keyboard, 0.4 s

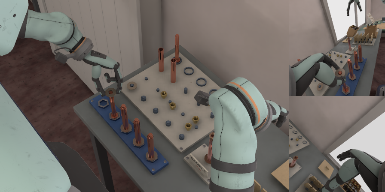R 189 729 488, 0 100 0, 80 0 60, 81, tips 13 -10 103, 18 89 104, 3 90 105. L -126 887 736, 11 87 -49, -99 5 -12, 14, tips 14 -20 104, 13 -57 105, 5 -37 58. Base. Camera 998, -3 78 63, 100 4 0

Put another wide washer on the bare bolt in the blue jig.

L> f34 x14
